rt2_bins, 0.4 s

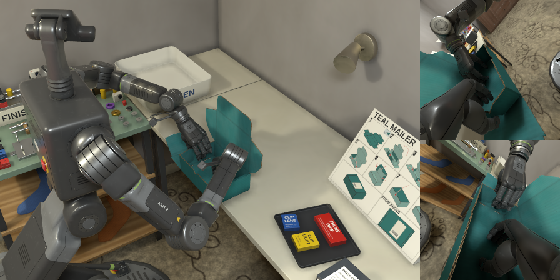R 454 -65 767, 1 1 -100, 23 97 1, 43, tips 17 17 124, 21 74 125, 4 76 125, -12 77 121, -27 79 109. L 441 90 797, 20 3 -98, -11 99 0, 37, tips 15 -20 124, 21 -72 125, 4 -71 125, -12 -71 121, -28 -90 109. Base. Camera -191 -1135 1894, 39 69 -60, 86 -51 -2

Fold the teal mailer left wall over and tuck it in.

0 128 128 128 128 128 128 182 128 133 127 128 126 128 128 127 128 128 128 128 128 128 128 139 130 126 133 72 116 191 128 124 128 128 134 128 128 133 128 128 133 128 128 128 128 128 128 128
